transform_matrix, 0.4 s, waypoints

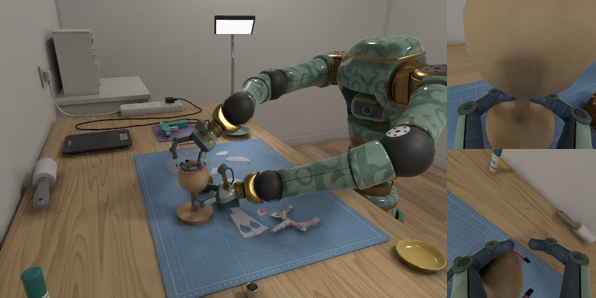R 643 91 890, 83 11 -54, 44 -73 52, 13, tips 0 -12 85, 0 11 85. L 612 87 802, 88 -42 -21, -43 -90 0, 11, tips 0 12 85, 0 -9 85. Camera 750 656 1160, -32 -86 -39, -94 35 0
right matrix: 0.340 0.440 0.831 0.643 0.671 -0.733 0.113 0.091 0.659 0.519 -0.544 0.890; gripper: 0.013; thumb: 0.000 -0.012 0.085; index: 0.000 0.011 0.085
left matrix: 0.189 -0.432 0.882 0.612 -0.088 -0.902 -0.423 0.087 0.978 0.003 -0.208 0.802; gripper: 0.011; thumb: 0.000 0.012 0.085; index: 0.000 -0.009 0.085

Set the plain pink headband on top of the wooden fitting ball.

right matrix: 0.338 0.439 0.832 0.644 0.671 -0.733 0.114 0.093 0.660 0.520 -0.543 0.925
left matrix: 0.189 -0.431 0.882 0.612 -0.088 -0.902 -0.422 0.087 0.978 0.003 -0.209 0.801; gripper: 0.000; thumb: 0.000 -0.002 0.075; index: 0.000 0.012 0.064
